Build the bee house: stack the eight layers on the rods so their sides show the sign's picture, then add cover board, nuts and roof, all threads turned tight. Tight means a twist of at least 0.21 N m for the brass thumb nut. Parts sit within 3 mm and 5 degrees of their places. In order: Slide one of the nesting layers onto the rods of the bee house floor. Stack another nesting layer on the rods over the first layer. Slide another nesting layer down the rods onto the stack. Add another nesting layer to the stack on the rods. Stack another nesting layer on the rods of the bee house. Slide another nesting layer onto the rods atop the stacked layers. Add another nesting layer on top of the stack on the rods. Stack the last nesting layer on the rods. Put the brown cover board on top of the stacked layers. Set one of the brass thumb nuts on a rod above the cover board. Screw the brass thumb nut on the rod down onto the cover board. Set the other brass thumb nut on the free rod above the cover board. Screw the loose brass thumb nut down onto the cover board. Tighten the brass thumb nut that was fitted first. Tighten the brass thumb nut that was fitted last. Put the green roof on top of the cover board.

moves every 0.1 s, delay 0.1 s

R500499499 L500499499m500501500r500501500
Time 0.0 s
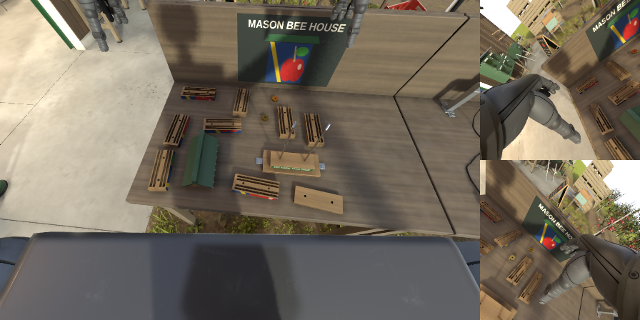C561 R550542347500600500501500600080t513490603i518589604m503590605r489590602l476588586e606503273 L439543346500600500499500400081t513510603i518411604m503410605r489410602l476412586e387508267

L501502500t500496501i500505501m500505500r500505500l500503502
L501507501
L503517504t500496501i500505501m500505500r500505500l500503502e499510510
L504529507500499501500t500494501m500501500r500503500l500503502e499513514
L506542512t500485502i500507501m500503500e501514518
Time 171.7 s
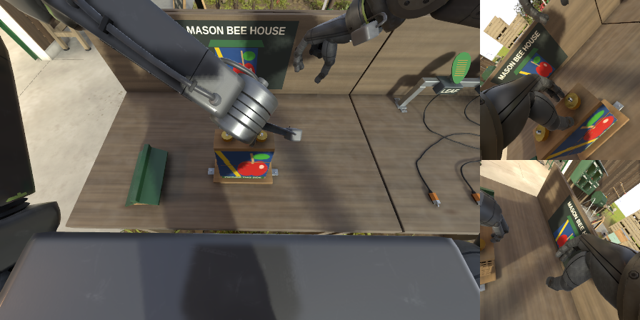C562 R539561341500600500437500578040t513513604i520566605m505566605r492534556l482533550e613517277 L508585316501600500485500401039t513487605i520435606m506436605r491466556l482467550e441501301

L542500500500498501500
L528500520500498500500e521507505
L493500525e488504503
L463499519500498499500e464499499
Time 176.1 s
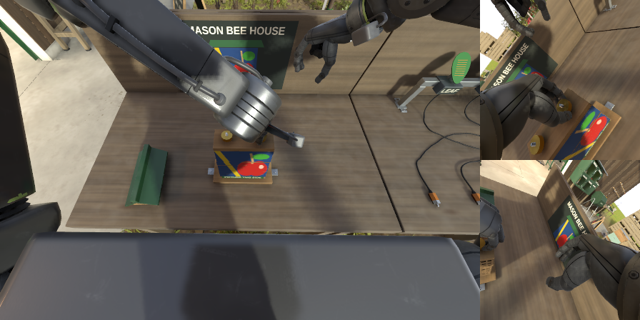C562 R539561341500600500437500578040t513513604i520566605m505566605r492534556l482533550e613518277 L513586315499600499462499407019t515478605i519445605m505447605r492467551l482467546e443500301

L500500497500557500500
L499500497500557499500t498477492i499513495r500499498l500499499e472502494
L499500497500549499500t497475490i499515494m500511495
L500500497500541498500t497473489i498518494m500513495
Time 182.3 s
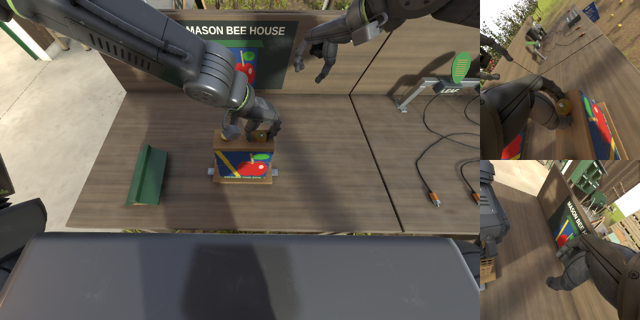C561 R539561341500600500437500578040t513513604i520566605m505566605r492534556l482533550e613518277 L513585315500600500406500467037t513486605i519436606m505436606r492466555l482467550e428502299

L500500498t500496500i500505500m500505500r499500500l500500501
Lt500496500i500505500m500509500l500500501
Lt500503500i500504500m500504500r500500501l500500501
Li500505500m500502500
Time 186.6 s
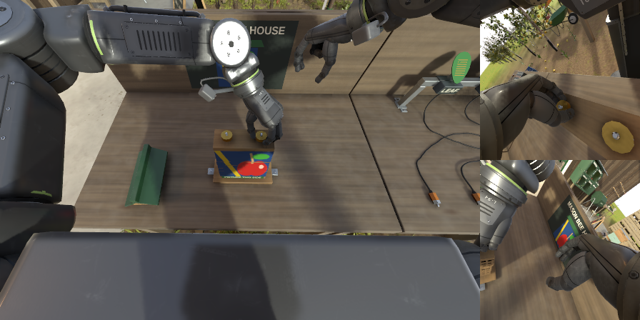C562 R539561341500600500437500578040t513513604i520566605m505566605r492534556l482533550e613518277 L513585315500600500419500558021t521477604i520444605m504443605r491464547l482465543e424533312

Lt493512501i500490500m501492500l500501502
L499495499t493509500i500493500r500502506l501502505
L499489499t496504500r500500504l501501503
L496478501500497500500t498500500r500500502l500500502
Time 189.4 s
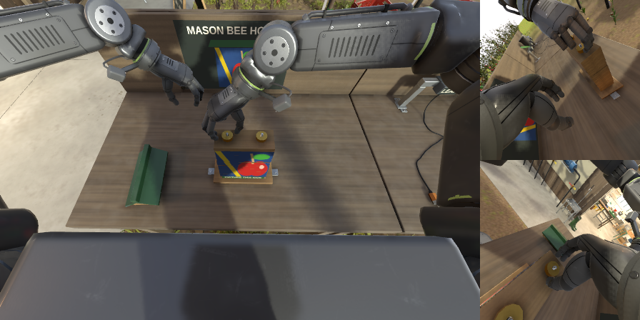C562 R492584315500600500403500475040t513513604i520566605m505566605r492534556l482533550e585530306 L464584342500600500400500495040t513487604i520435605m505434605r492466556l482467550e390535289

hold
hold
hold
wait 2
L501500499
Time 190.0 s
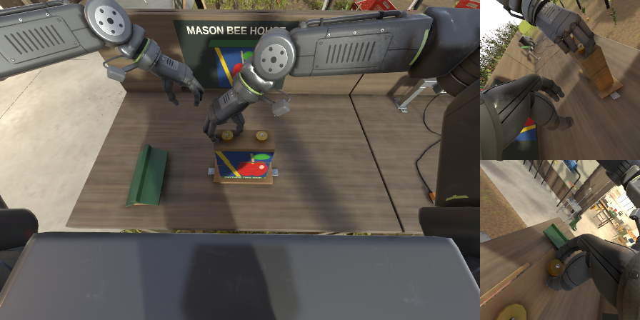C562 R492586316500600500403500476040t513513604i520566605m505566605r492534556l482533550e585531306 L464584342500600500400500495040t513487604i520435605m505434605r492466556l482467550e390535289

R502500499 L502500499
L503500499
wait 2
R501499498
hold
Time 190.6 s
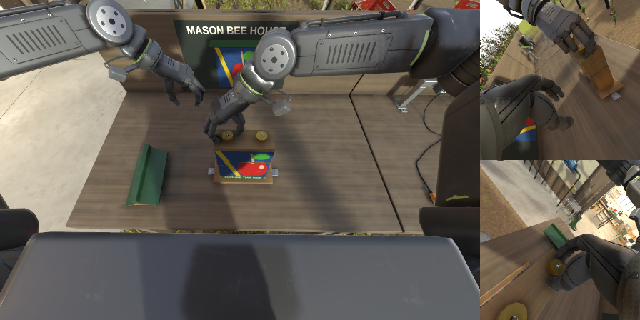C562 R492586316500600500403500476040t513513604i520566605m505566605r492534556l482533550e585531306 L464584342500600500400500495040t513487604i520435605m505434605r492466556l482467550e391535290

hold
Rt500503500i500497500m500498500
R501499498t500508500i500492500m500493500
Rt499512500i500488500m500488500
Rt499511500i500489500m500488500
Rt500506500i500495500m500495500
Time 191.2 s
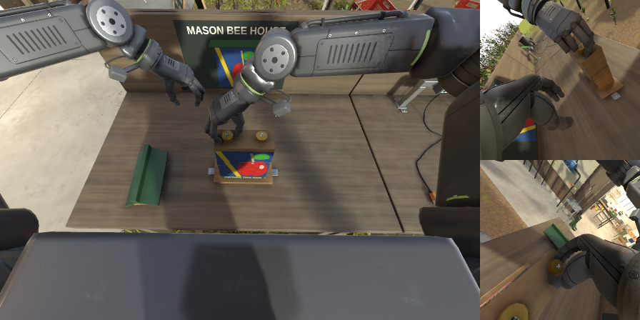C562 R492586315500600500403500476027t513519604i520559605m505559605r492534556l482533550e586531306 L464584342500600500400500495040t513487604i520435605m505434605r492466556l482467550e391535290

Rt500501500i500499500m500500499
Rt501512497i499494498m500495498r500500499l500500499
Rt502524492i498488496m499489496r500500497l500500498
Rt503531487i498484494m499486494l501500498
R501500499500502500500t503529487l501500498e500496499
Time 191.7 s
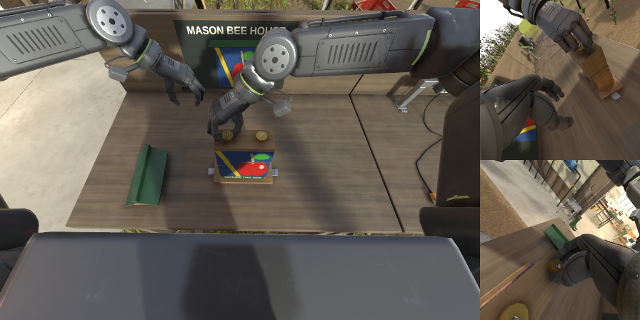C562 R492586315500600500403500476020t513522605i520555605m505555605r492534555l482533549e586531306 L464584342500600500400500495040t513487604i520435605m505434605r492466556l482467550e391535290

R500500499500509500500t503530487i498484494m500484493r500500498l501500498
R500499499500518500500r500500498
R500499499500529499500m499484493r500500498l500500498
R501499499501537500500e495458487
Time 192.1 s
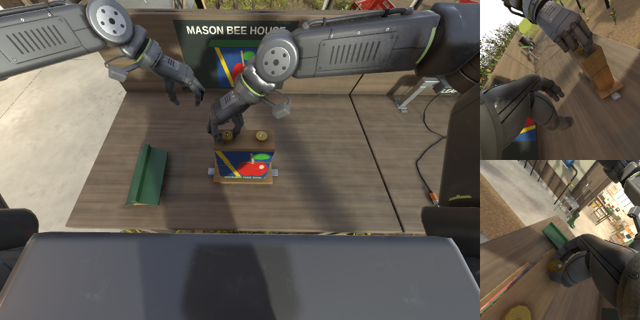C562 R492586315500600500401500483018t512523604i522553605m507555605r492533552l483533547e586529305 L464584342500600500400500495040t513487604i520435605m505434605r492466556l482467550e391535290

R501499499501537500500t505529488i496486495m498485493r500500498l500500498
R501499500500533501500t507527489i496487496m499485494r500500498
R501499500500528501500t508523492i496489497m499487495r500500498l500501498e488468490
R501499500500527500500t509525490i496487495m498486494r500501498
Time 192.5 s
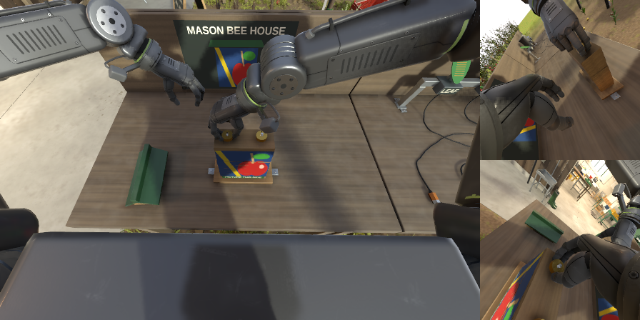C561 R492586315500600500402500520018t509523604i522553605m506555605r492533550l482533545e585516302 L464584342500600500400500495040t513487604i520435605m505434605r492466556l482467550e391535290

R501500500500532500500t510524491i496488495
R501500500500539500500t509523492i496488496m499487495l500501499
R501499500500545500500t510522492m500488495r499501499
R501499501500548501500t510523492i496487496 L501499499
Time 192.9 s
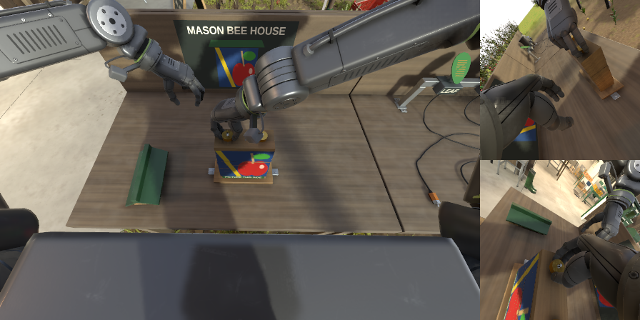C561 R493586315501600500413501549018t509523604i521553605m504555605r492534548l482534543e581510300 L465584342500600500400500495040t513487604i520435605m505434605r492466556l482467550e391535290

R501499501501544501500t511524491r500501500l500501500e474496507
R501499500501537501500 Le501496500
R501499499501525500500t512523492m500490496r500501500
hold
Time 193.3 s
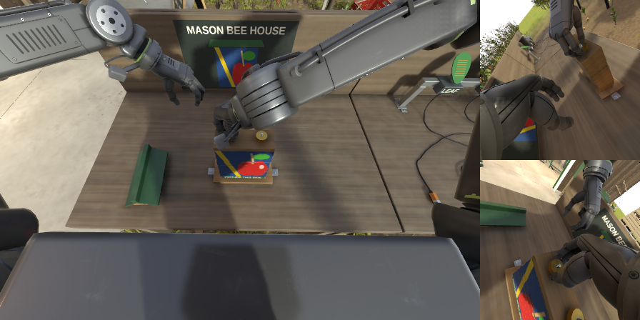C562 R493586315500600499440500580017t509523604i520554606m505553605r492535547l482535543e574509302 L464584342500600500400500495040t513487604i520435605m505434605r492466556l482467550e391535290

hold
R500499498500503500500t512522492i498487495m500492496
hold
Rt511521493m500493497
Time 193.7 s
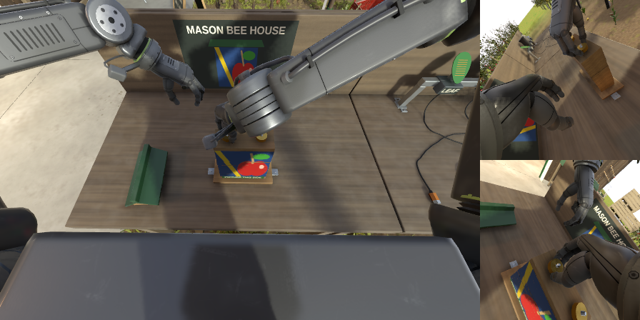C562 R493585316500600500454500589018t511523604i520554606m505552605r492536547l482535543e571508302 L464583342500600500400500495040t513487604i520435605m505434605r492466556l482467550e391534290

Rt510522492
R499499498500501500500t510524491i498485495m500492497
R499499498500505500500
R499499498500511500500m500491496
R499499498499515500500t511524491
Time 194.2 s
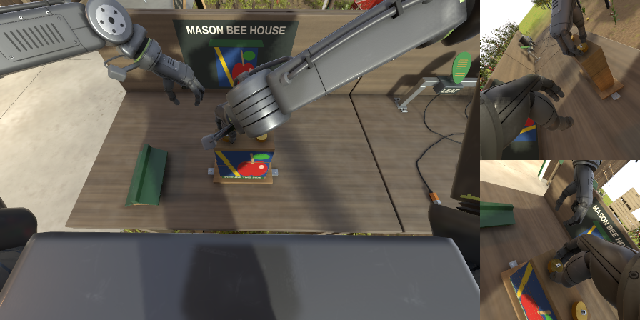C562 R493585315500600501456499590018t511523604i520554606m505553605r492536547l482535543e571508302 L464583342500600500400500495040t513487604i520435605m505434605r492466556l482467550e391534290

R499499498499517500500
hold
R499499498500508500500t513522492i497486495m500491497
hold
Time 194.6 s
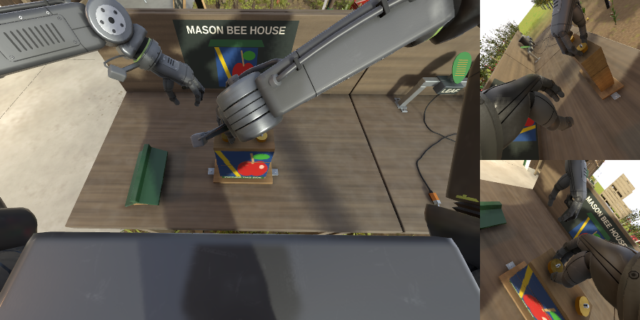C562 R493585315500600500470500595018t509523604i521554606m505553605r492536547l482535543e567508303 L464584342500600500400500495040t513487604i520435605m505434605r492466556l482467550e391534290

hold
hold
Rt513521493i497487495m499491496
Rt510516496i498490497m499494497
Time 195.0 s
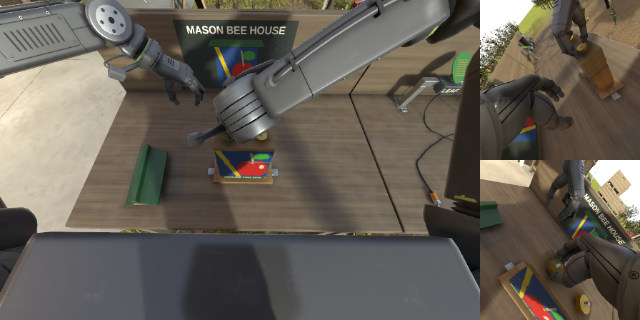C562 R493585315500600501473500596018t509523604i520554606m506553605r492536547l482535543e566508303 L464583342500600500400500495040t513487604i520435605m505434605r492466556l482467550e391534290

Rt504505499i499497499m500498499
Rt500499500i500501500m501501500
Ri500502500m501501500
Rt501499500i500502500m500502500
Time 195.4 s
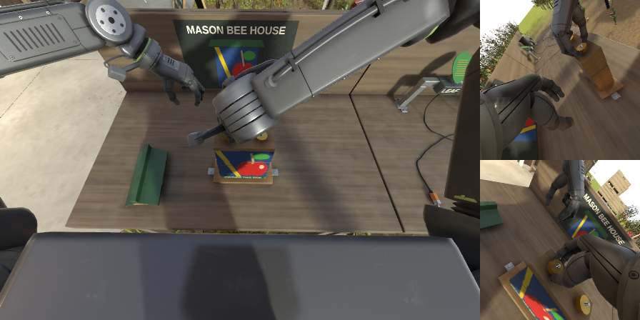C562 R493585315500600501473500596021t508521604i520555606m506554605r492536547l482535543e566508303 L464584342500600500400500495040t513487604i520435605m505434605r492466556l482467550e391534290

Rt502498500i500502500m500502500
Rt502495500i500505500m500506500r500500501l500499501
Rt504491500i500508500m500510500r500499504l500500502
Rt503494500m500508500r500499503l500499503
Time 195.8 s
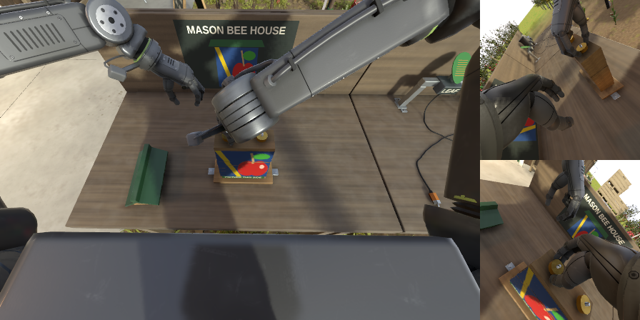C562 R493585315500600500473500596029t510518604i520559606m506559605r492536548l482535543e566507303 L464584342500600500400500495040t513487604i520435605m505434605r492466556l482467550e391534290

Rt502497500r500499505l501498505
Rt501500500r500499504
Rm499500500r500499504l500500502
R501500499500497500500r500500502l500500501
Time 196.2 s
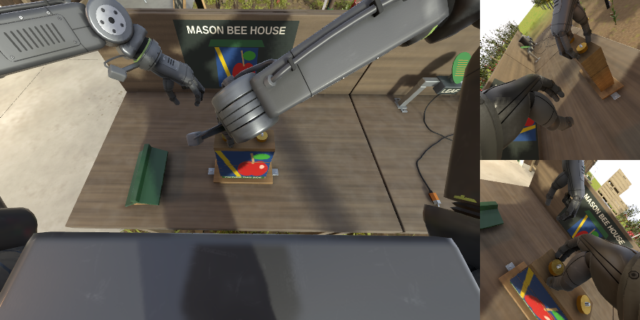C562 R493585315500600500473500596039t512513604i520564606m506565605r492534553l482533548e566508303 L464584342500600500400500495040t513487604i520435605m505434605r492466556l482467550e391534290

R501500499500483500500t500501500l500500501e516504499
R501500499500466500500r500500501
R501500499500453500500l500500501e539508494
R501499499500447501500
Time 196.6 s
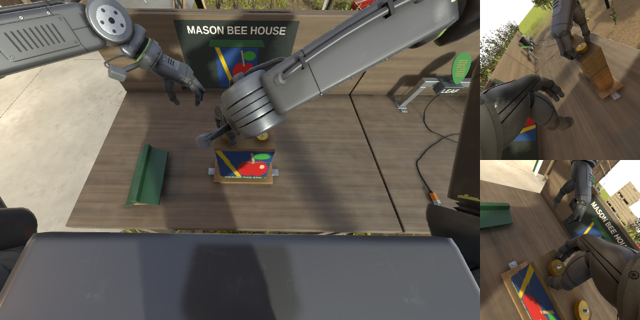C562 R493586315501600500455501589038t512514604i520565606m505565605r492534555l482533549e570508303 L465584342500600500400500495040t513487604i520435605m505434605r492466556l482467550e391534290

R501499499500452501500
R501499499500459501500e520500492
R500499499501465501500
R500499499501470501500i500499499
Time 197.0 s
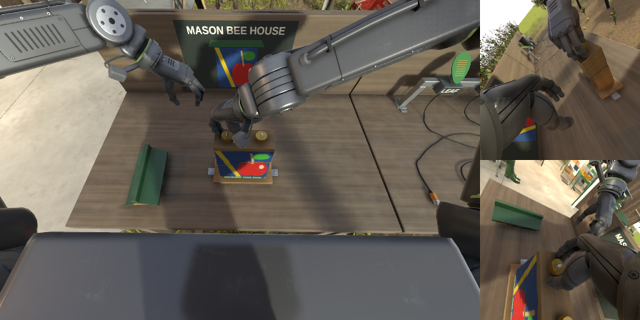C562 R492586315501600499420501560038t512514604i520565606m505565605r492534555l482533550e579510301 L464584342500600500400500495040t513487604i520435605m505434605r492466556l482467550e391534290

R500499499501479501500
R500499500
Ri500501500
hold
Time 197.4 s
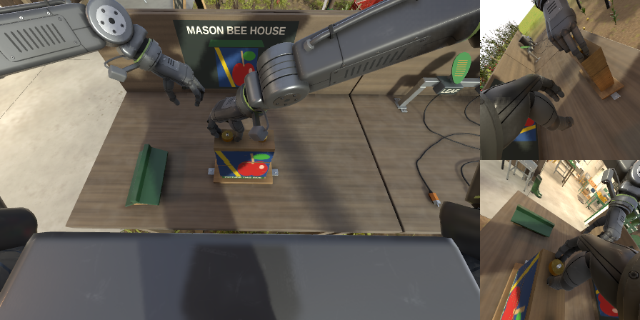C562 R492586315500600500407500537038t512514604i520564605m505565605r492534555l482533550e581510299 L464584342500600500400500495040t513487604i520435605m505434605r492466556l482467550e391534290

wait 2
Rt500503500i500498500m500497500
R501500498t500505500i500496500m500495500
hold
Rt500501500i500500501m500499500
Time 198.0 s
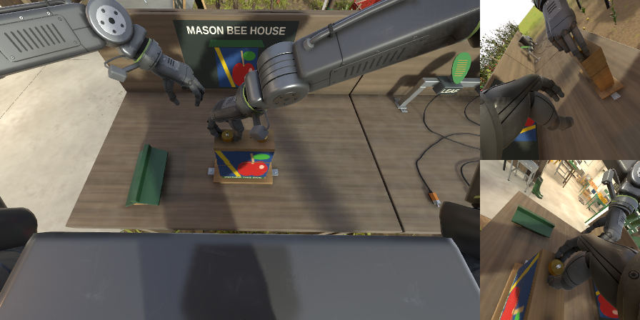C562 R492585315500600500407500536034t512516604i520563605m505563605r492534555l482533550e582510299 L464584342500600500400500495040t513487604i520435605m505434605r492466556l482467550e391534290

Rt501508499i499497500m500496499r500500499
Rt500501500i500499500m500499500r500501500
R501500499t500505499i500497499m500497499r500500499
Rt501513497i500494499m500494498r500500498l501500498
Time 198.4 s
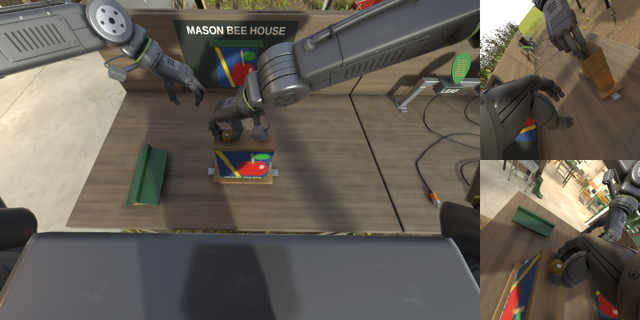C562 R492586315500600500407500536027t513520604i520560605m505559605r492534555l482533550e582510299 L464584342500600500400500495040t513487604i520435605m505434605r492466556l482467550e391534290

Rt502524492i499489497m500489496
Rt503527490i498488497m500488496r500500497
R499500499500501500500t504528489i498487497m500487496l500500498
R499500499500506500500m500487495r500500498
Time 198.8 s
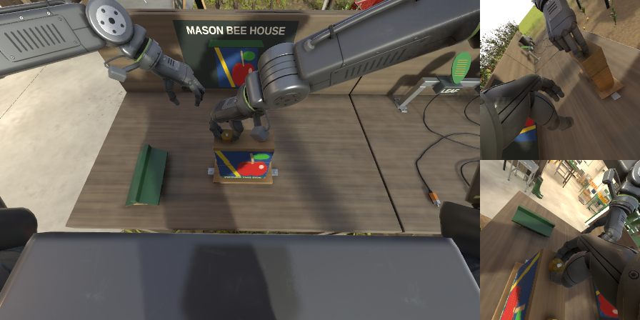C562 R492586315500600500407500536019t512524604i520556604m505555604r492534553l482533548e582510299 L464584342500600500400500495040t513487604i520435605m505434605r492466556l482467550e391534290

R500500499500513500500i499487496r500500498l500500498
R500500498500522500500t505528488r500500498l500500498e492496501
R500500498500529500500r500500498
R500499499500534500500
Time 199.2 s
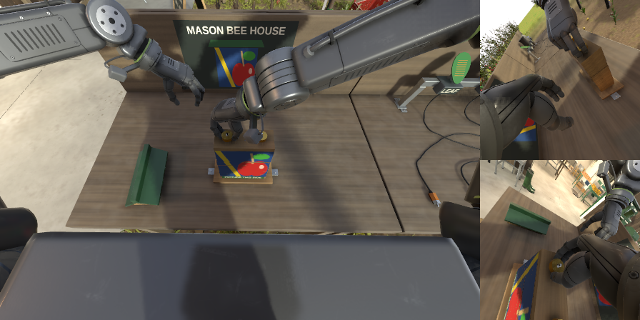C562 R493586315500600500413500549019t510523604i521555605m506555604r492534550l482533545e581510300 L464584342500600500400500495040t513487604i520435605m505434605r492466556l482467550e391534290

R500499499500536500500t508528488i497489496m498486494r500501498l500501498
R500499500500533500500
R501499501501528500500t512528489
R502500502501519500500
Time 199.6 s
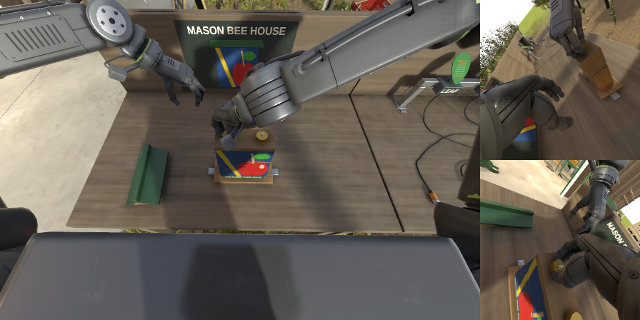C561 R492586315500600500432501574018t508524603i520553604m505557605r492534548l482534544e577509302 L464584342500600500400500495040t513487604i520435605m505434605r492466556l482467550e391534290

Rt511528488i499491497m500484493r499501499l500501499
hold
hold
hold
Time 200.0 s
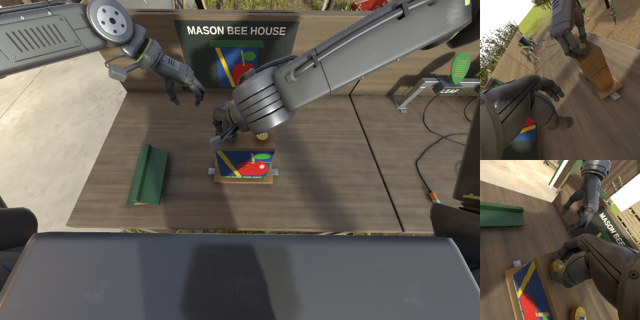C561 R492586315500600500445500583018t510524604i520553604m506556605r491535547l482535543e574509303 L465584342500600500400500495040t513487604i520435605m505434605r492466556l482467550e391534290

R502500501500501500500
R502500501500502500500
R502500501500507500500t511528488r500501500e494497500
R503500501500512500500
R503500501500517500500
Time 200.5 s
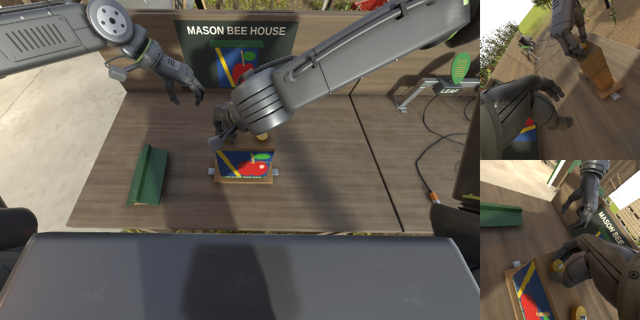C561 R492586315500600500447500585018t511524604i521553604m506556605r491536547l482535542e573509303 L465584342500600500400500495040t513487604i520435605m505434605r492466556l482467550e391534290

R503500500500519500500
R503500500500520500500
R503499500500519500500
R503499500500514500500
